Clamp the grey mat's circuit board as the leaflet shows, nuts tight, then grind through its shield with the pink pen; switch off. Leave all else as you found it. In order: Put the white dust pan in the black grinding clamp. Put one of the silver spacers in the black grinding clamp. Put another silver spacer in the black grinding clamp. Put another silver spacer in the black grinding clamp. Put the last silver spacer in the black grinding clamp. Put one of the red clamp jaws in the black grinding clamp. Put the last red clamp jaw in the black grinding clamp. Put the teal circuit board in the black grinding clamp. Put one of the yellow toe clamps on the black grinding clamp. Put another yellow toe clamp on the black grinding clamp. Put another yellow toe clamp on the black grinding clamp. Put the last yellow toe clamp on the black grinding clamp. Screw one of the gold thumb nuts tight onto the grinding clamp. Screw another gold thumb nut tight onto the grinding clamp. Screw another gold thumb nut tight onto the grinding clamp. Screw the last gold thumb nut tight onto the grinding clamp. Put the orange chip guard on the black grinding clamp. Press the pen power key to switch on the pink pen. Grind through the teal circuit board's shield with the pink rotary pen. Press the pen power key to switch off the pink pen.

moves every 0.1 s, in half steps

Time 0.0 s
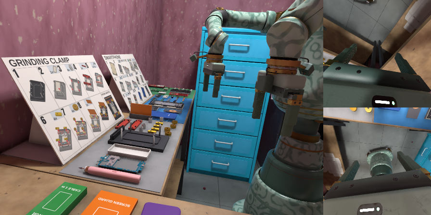C516 R554549467500600500488500599110e568464532 L568548373500600500510500401110e613440351

hold
B501501497
B502502490
R500500500 L500500500 B504504480
B507507469
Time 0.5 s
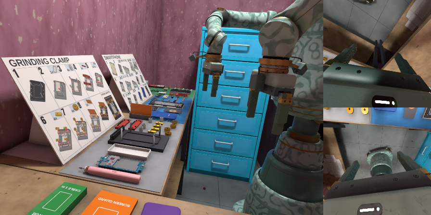C516 R553549471500600500493500600110e569464534 L563548376500600500506500400110e609440351

B510509459
B512510450
B514512442
B515513436
B516514430
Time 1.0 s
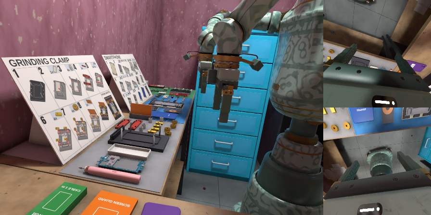C516 R549549487500600500514500599110e577464545 L539548393500600500485500401110e581440358

B518515424
B519516421
B519516421
B519516420
B519516421
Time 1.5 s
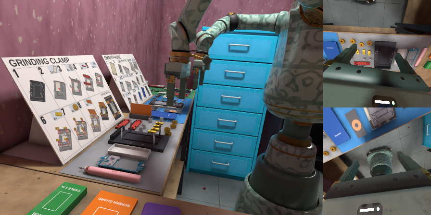C516 R549549512500600500542500591110e594464559 L512548424500600500457500410110e542440379

B518516424
B518515428
B516514434
B514513439
B512511447
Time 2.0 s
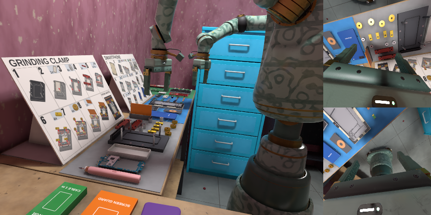C516 R555549532500600500564500577110e611464566 L497548456500600500435500424110e514440406

B511509455
B508507466
B506505476
B503503485
hold
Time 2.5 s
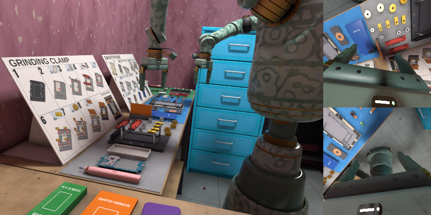C516 R559549539500600500571500570110e619464568 L494548470500600500428500430110e504440421

hold
hold
hold
L499492488500498500460
L496486472500494500460
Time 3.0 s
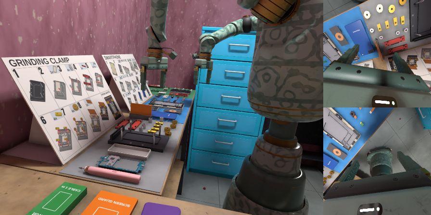C516 R559549539500600500571500571110e619464568 L494547468500600500429500430083e504440420

L492488444500488500460
L487496421500484500486
L484504405500482500500
L483510399500482500500
L485514397498480500500
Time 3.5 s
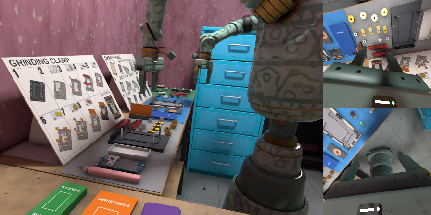C516 R559549539500600500571500571110e619464568 L489547445500600501441501420056e507440399

L485518397498480500500
L483522397498480500500
L483524399498480500500
L485528399498482500500
L483530401498482500500
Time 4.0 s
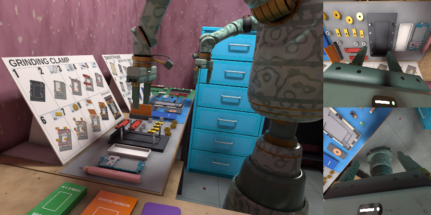C516 R559549539500600500571500571110e619464568 L485554418501600501456501410056e514445380

L483534401498480500500
L483540403498480502500
L486548409498480502500
L486554419498480500500
L490556443498486500500
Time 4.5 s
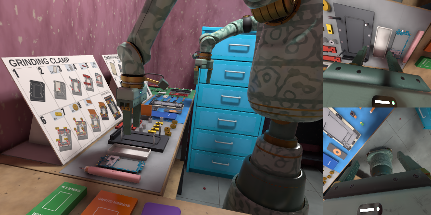C516 R559549539500600500571500571110e619464568 L481567395501600501473501404056e517452373

L496552468500490500500
L499536486500494502500
L500520496
L500510500
hold
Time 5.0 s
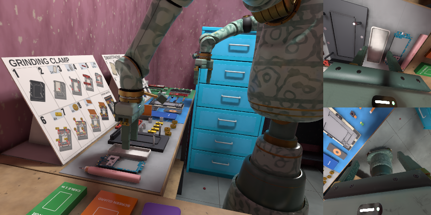C516 R559549539500600500571500571110e619464568 L480575392500600501477501403056e517461370

hold
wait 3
L500498502
hold
hold
L502498500
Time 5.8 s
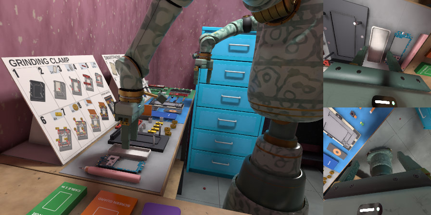C516 R559549539500600500571500571110e619464568 L480574393500600501477501403056e517461370

hold
hold
hold
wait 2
L500514500
L500530502
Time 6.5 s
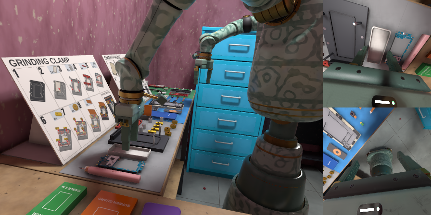C516 R559549539500600500571500571110e619464568 L480577393500600501477501403056e517462370

L500532500498498498500
L500524500
L500514500
L500508502
L500504500
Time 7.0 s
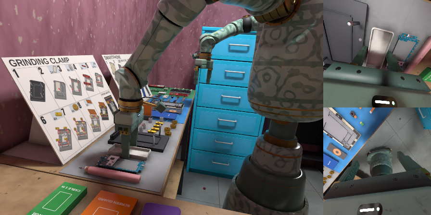C516 R559549539500600500571500571110e619464568 L480582393501600500478500403056e519471368

hold
hold
L502498500500502500489
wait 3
L500500500500500500492
hold
hold
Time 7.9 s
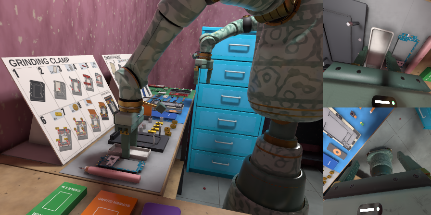C516 R559549539500600500571500571110e619464568 L480582393501600500477500403051e519471368

L500490500
L500476500
L500452500
L502434504
L508422524
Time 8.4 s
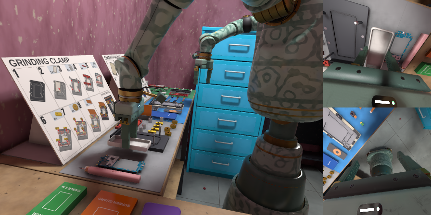C516 R559549539500600500571500571110e619464568 L480573393500600500477500403051e517459371

L513424545e492420531
L521446571
L526478588
L526516582
L520544565e484564503
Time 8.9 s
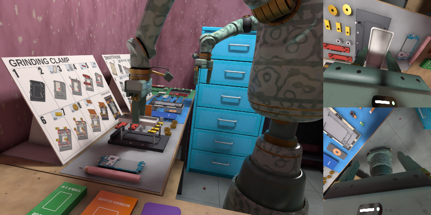C516 R559549539500600500571500571110e619464568 L486563411501600499477499403051e514451377

Re502502502 L511556537e493576490
Re502504502 L503554512e497564492
L500540500
L500526500
hold
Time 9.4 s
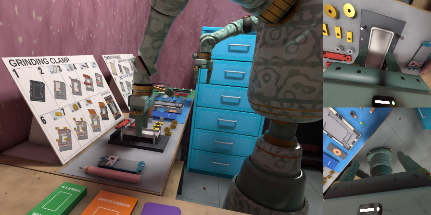C516 R559549539500600500571500571110e619465568 L487575416501600500477500403051e511463378

L500502500
hold
hold
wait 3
L502504500
L502508500
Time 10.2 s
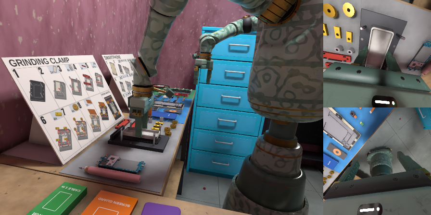C516 R559549539500600500571500571110e619465568 L487576416501600500477500403051e511463379

L502512498
L500512500500498500500
L500510500
L500506500
hold
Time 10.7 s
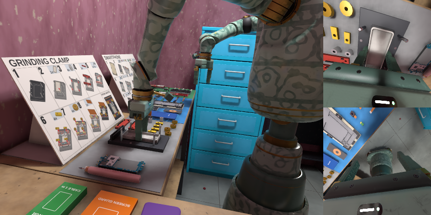C516 R559549539500600500571500571110e619465568 L487579416501600500478500403051e509464382

hold
hold
L500502500500500500510
L500502500500500500508
hold
hold
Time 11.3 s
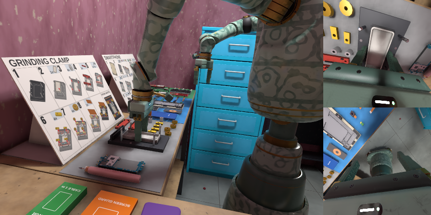C516 R559549539500600500571500571110e619465568 L487579416501600500478500403059e509464382

L502490498
L502476498
L502464498e527506452
L502458498e551548424
L504460502500500498500e573588417
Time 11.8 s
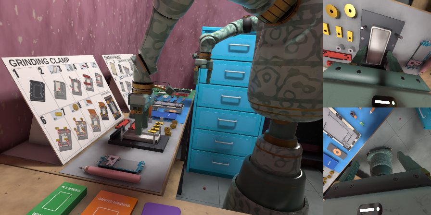C516 R559549539500600500571500571110e619465568 L487572416501600500477500403059e516468372

L504460502e562582440
L502454502e544550465
L502436498e536530473
L500426500500500500470
L502440496
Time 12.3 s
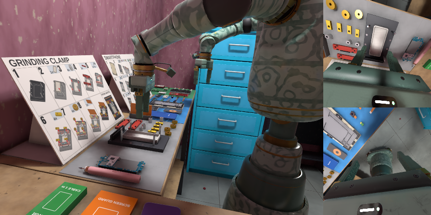C516 R559549539500600500571500570110e619464568 L487557416501600501477501403057e529482361

L502464498
L500484500
hold
hold
hold
hold
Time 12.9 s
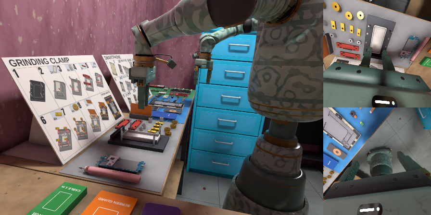C516 R559549539500600500571500571110e619465568 L487552416501600500477500403029e530482360

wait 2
L498500500500500502500
L494502504500502504500
L491504509501504508500
L485506511503506512500
L479506515505508516500
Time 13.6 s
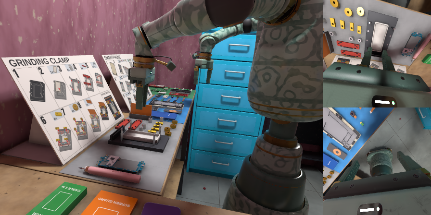C516 R559549539500600500571500571110e619465568 L485554418496600501475500403029e529482360

L473508522505510520500e498512504
L468508530506514524500e498518506
L464506536508518528500e498516506
L461502545510522529500e498514506
L459498553510526533500e497516508
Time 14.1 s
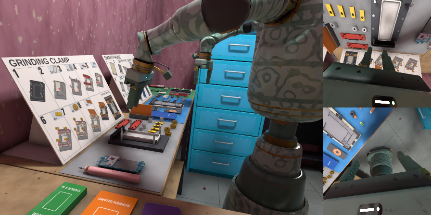C516 R559549539500600500571500570110e619465568 L476555426475596510461499408029e528485362

L460492563511532539500e497518508
L463484575513538543500e497520510
L468476584515542545500e497518510
L472466596515546547500e495520512
L479456606515550551500e493524517
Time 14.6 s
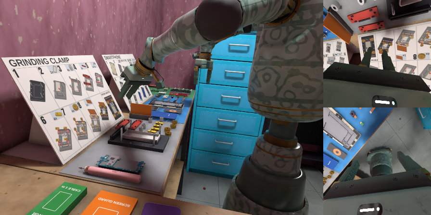C516 R559549539500600500571500571110e619465568 L466551447448578534434488426029e526489365

L488442615518554555500e489518519
L498430618518558557500e487516521
L512422619518562559500e485512521
L530418620516566561500e482510525
L552422615514568563500e482510527
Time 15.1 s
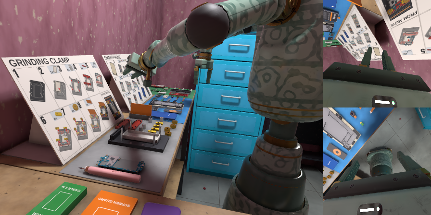C516 R559549539500600500571500571110e619465568 L468532478446540574418455464029e522493372

L573430607510572563500e480506527
L595444596504576564500
L610460581498578564500
L617480564494578563500
L617504542490578561500e478494532
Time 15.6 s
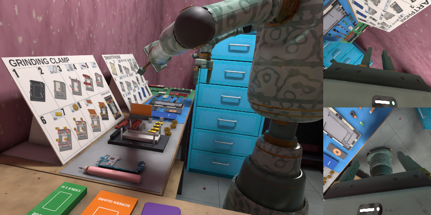C516 R559549539500600500571500571110e619465568 L493520502491519598450414512029e516493380

L612526521484578561500e480494529
L600544501478574560500e480490529
L583558484474572558500
L560568468470566556500
L537572453466562554500
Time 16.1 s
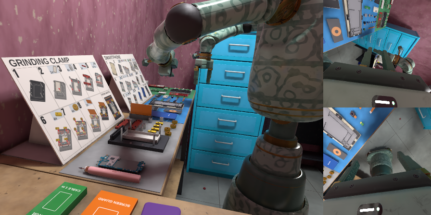C516 R559549539500600500571500571110e619465568 L517533501536546581520411541029e511490387

L516570443463556553500e480474525
L494566436461550549500e482474523
L475558434461544547500e483474521
L463550432461538545500
L454538435463532541500
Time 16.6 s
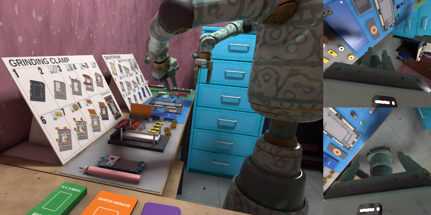C516 R559549539500600500571500571110e619465568 L514550484534584542573448545029e507484392

L448526437464526536500
L446518442466522534500e491478513
L446510449470518532500e491478515
L451502457474514528500e493482513
L457498463477510522500e495486508
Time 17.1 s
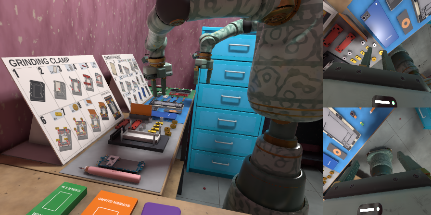C516 R559549539500600500571500571110e619465568 L500554470511599512591485539029e505479395

L464496468481506517500e495488510
L472496476485504513500
L481496485491504511500
L491498493494502506500
hold
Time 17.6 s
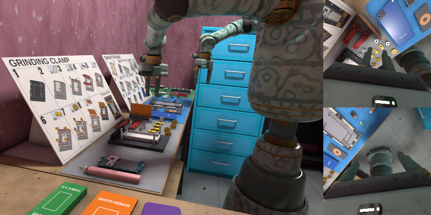C516 R559549539500600500571500571110e619465568 L493553464500600500593500536029e504477396

hold
L500498500
hold
L500504500
L502516498
L502534498
